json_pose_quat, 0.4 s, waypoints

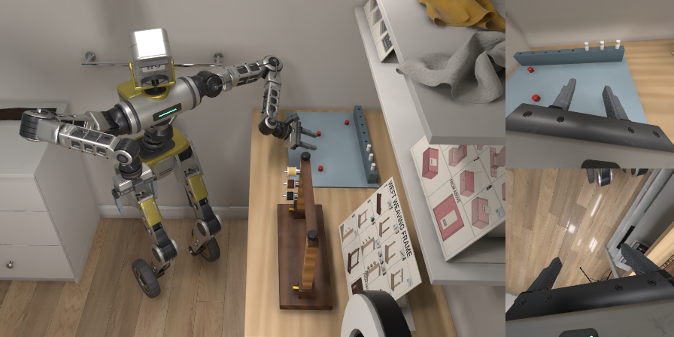R 376 -275 272, 0 0 -100, 0 100 0, 110. L 386 493 128, 51 74 -43, 70 -65 -29, 50. Base. Camera 1466 -664 1437, -58 45 -68, 62 79 0
{"right": {"position": [0.376, -0.275, 0.272], "rotation": [0.000, 0.001, 1.000, 0.000], "gripper": 0.110}, "left": {"position": [0.386, 0.493, 0.128], "rotation": [0.321, -0.804, -0.267, -0.424], "gripper": 0.050}, "base": [0.000, 0.000, 0.000]}

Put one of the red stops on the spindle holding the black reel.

{"left": {"position": [0.317, 0.584, 0.103], "rotation": [0.225, -0.830, -0.416, -0.295]}}
